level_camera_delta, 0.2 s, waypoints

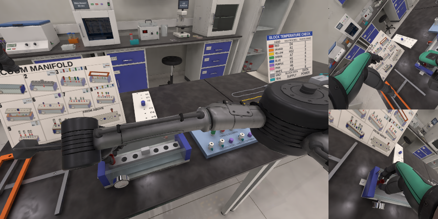R -164 357 232, -4 100 0, -14 -1 99, 8, tips 14 35 125, 24 58 126, 6 58 125, -10 42 58, -21 42 52. L -327 98 221, 0 100 0, -8 0 -100, 96, tips 15 12 123, 21 -106 124, 4 -106 125, -13 -107 122, -28 -104 102. Base. Head 5 27. Camera 1255, -1 62 79, 100 1 0

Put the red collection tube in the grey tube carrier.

R500509499500500500492t501509498i499495498m500497499r500500501l500500500 L500500500 B500500500
